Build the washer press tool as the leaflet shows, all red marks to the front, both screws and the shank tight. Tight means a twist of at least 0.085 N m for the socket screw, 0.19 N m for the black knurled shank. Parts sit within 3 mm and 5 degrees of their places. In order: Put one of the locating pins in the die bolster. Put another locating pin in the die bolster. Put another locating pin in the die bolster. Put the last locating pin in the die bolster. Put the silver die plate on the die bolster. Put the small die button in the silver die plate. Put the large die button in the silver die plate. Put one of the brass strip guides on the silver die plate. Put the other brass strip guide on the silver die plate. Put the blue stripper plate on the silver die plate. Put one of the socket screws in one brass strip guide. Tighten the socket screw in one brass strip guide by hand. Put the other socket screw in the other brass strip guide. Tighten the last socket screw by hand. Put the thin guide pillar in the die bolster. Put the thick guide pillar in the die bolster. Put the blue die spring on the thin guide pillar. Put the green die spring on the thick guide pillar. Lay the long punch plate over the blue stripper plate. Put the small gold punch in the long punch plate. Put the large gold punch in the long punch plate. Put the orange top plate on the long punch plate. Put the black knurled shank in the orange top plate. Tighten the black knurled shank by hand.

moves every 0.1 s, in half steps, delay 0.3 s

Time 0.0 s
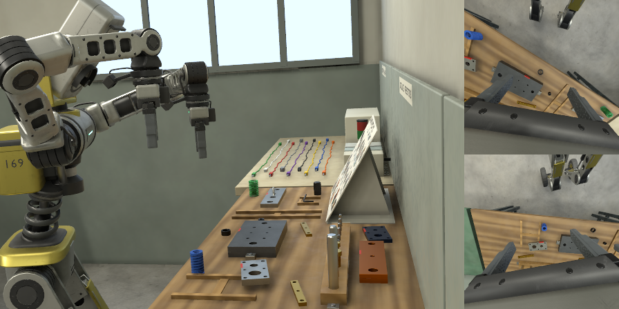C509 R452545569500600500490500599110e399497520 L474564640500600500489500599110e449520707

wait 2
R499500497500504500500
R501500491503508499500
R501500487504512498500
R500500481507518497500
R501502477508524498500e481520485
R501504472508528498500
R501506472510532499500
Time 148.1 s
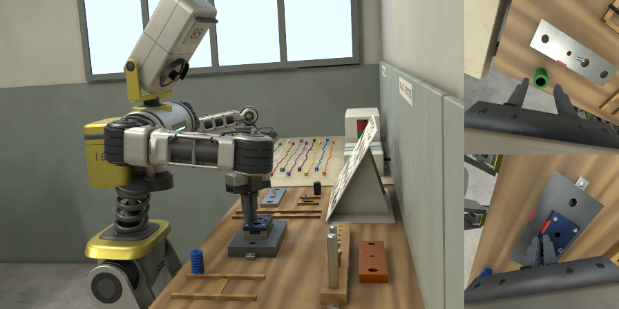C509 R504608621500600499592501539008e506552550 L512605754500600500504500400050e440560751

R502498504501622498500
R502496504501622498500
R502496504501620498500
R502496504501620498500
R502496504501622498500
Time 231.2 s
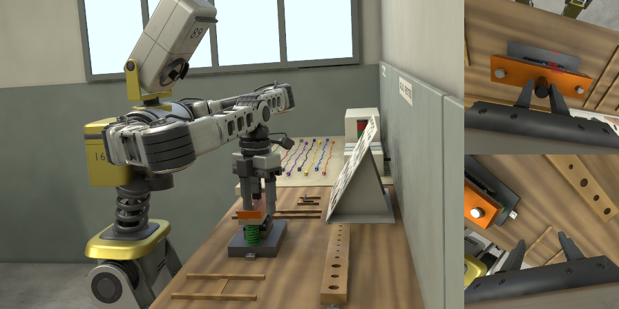C509 R508586565500600500565500424065e468538506 L509587620501600500512500599031e533533688

L499500502500380500500
L500500500498382499500
L500500500498382499500e496480502
L500500500500382500500
L500500500500382500500
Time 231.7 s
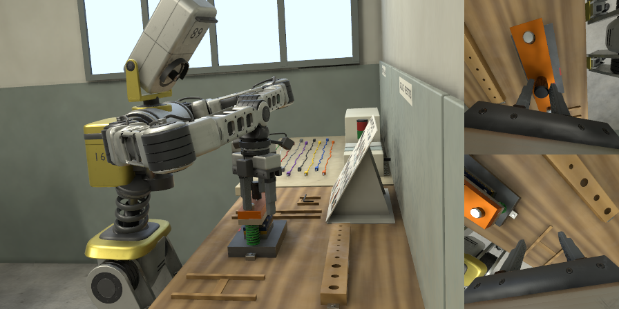C509 R508587565500600500565500424065e468538506 L509587620500600501417500556031e532529688

L500500500500382500500
L500500500500380500500e494478501
L500500500500380500500
L500498500500382500500
L500500500500382500500
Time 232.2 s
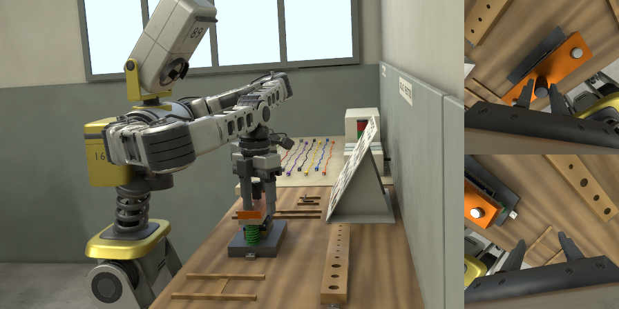C509 R508587565500600500565500424065e468538506 L509587620500600501412500453031e531525688

L500500500500382500500
L498500499500382500500e491474499
L500500500500390500469
L500500500500430500500
L500500500500474500500
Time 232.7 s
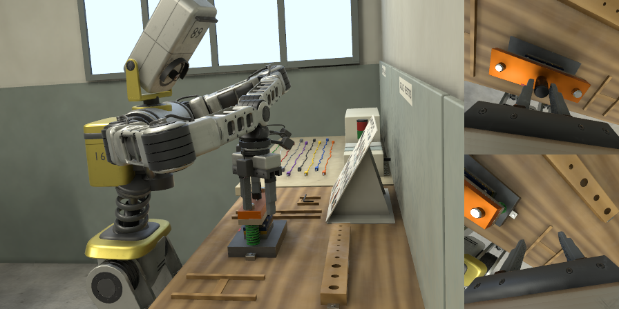C509 R508586565500600500565500424065e468538506 L509587620499600500501500400031e530520688

hold
L500500500500508500500
L500500500500548500500
L500500500500592500500
L500500500500614500500
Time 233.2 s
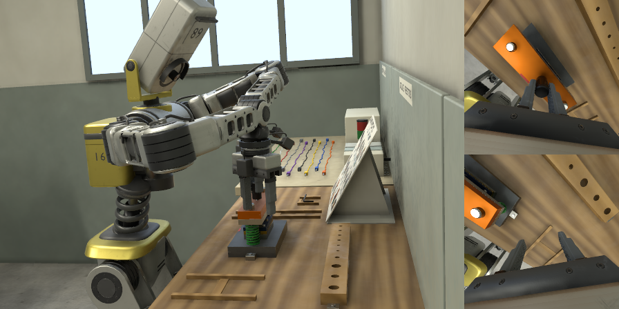C509 R508586565500600500565500424065e468538506 L509587620499600500541500409024e529516688

L500500500500618500500
L500500500500618500500
L500500500500618500500e504514498
L500498500500618500500
L500498500500620500500
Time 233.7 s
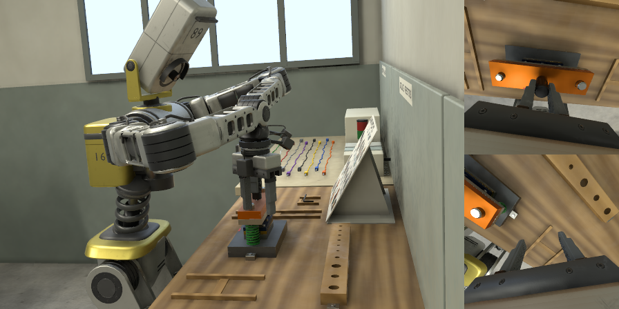C509 R508586565500600500565500424065e468538506 L509587620499600500456500410024e530521688

L500498500500620500500
L498498499500618500500
L498498499500618500500
L498498499500618500500e503512499
L498498499500620500500
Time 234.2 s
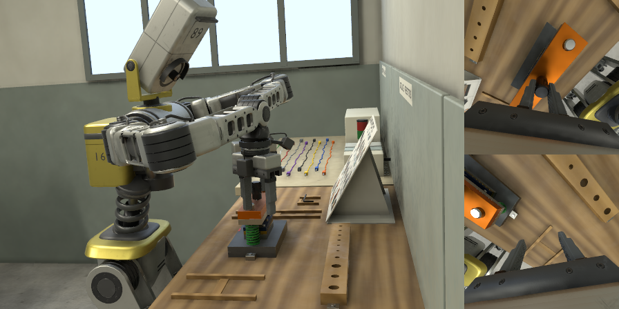C509 R508586565500600500565500424065e468538506 L509587620500600500400500497024e532526688

L498498499500620500500
L498498499500618500500
L498498499500618500500e501508498
L498498499500618500500
L498498499500620500500
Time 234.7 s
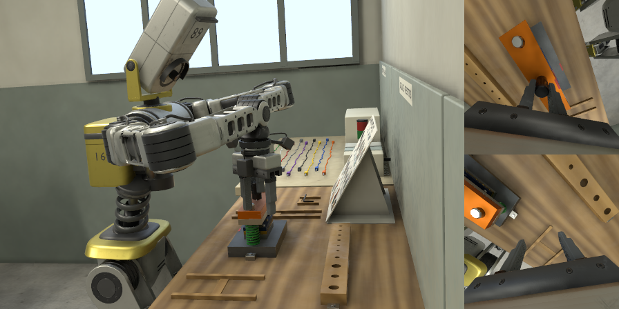C509 R508587565500600500565500424065e468538506 L509588620501600500451500587024e533531688

L498498499500620500500
L498498499500618500500
L497496501500618500500
L497496501500618500500e500504500
L497496501500618500500
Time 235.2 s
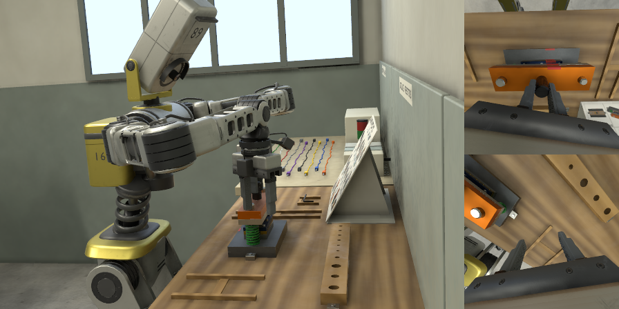C509 R508587565500600500565500424065e468538506 L509588620500600500555500584024e533535688

L498496499500612500500
L500496500500572500500
hold
L499496502500504500500
hold
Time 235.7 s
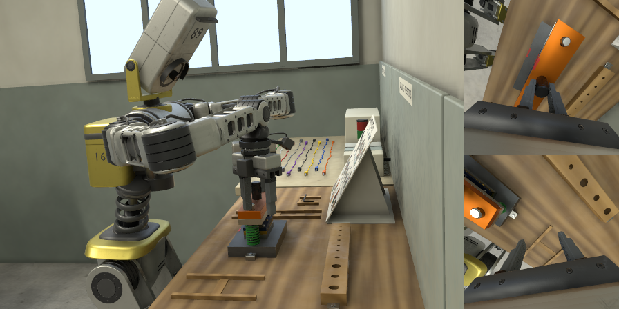C509 R508587565500600500565500424065e468538506 L509588620500600499600500496024e533538688

L499496502500500500510
L500496500500500500508
hold
hold
L500502500500492500500
L499500502500452500500
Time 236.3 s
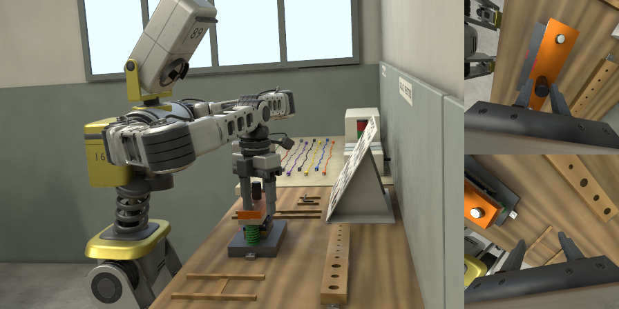C509 R508586565500600500565500424065e468538506 L509587620500600499600500491032e533538688

L499500502500408500500
L500500500500386500500e498484499
L500502500500382500500
L500500500500380500500
L500500500500380500500
